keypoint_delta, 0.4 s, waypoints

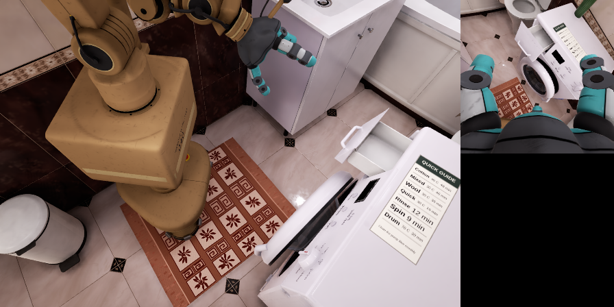R 123 414 473, 80 58 -15, -22 6 -97, 133, tips 0 -77 120, 66 38 120, -67 38 120. Camera 1455, 0 87 50, 100 0 0

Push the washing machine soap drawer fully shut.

R567508510452556466509490524t500517499i485492499m515492499
